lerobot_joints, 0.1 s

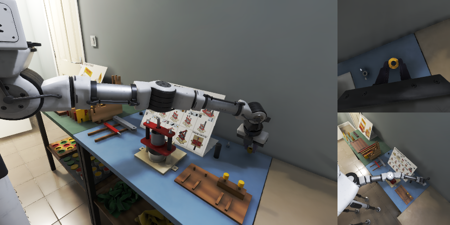R joints 34 85 100 30 -78 -63 -47, 793 -568 44, 39 -16 -91, -38 -92 0, 25. Torso joints 640. Base. Camera 66 -458 456, 85 37 -38, 42 -91 6
{"j1.pos": 33.9, "j2.pos": 84.8, "j3.pos": 100.1, "j4.pos": 29.9, "j5.pos": -77.8, "j6.pos": -62.6, "j7.pos": -47.3, "grip.pos": 23, "t1.pos": 640.4, "forward.pos": 0.0, "left.pos": 0.0, "turn_left.pos": 0.0}

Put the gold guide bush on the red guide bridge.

{"j1.pos": 25.5, "j2.pos": 90.7, "j3.pos": 104.7, "j4.pos": 47.6, "j5.pos": -79.7, "j6.pos": -66.5, "j7.pos": -60.3, "grip.pos": 0, "t1.pos": 639.9, "forward.pos": 0.0, "left.pos": 0.0, "turn_left.pos": 0.0}
